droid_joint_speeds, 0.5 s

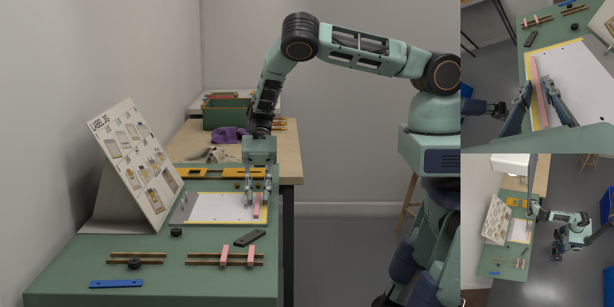R joints -15 71 -49 102 -92 -97 -168, 479 36 32, 1 78 -63, 100 -1 1, 27. Torso joints 416. Base. Camera 424 1607 514, 8 -97 -23, -100 -7 -2

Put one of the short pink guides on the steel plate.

[-0.01, -0.05, -0.03, 0.02, -0.04, -0.02, 0.02, 0.80, 0.000, 0.000, 0.000, 0.000]
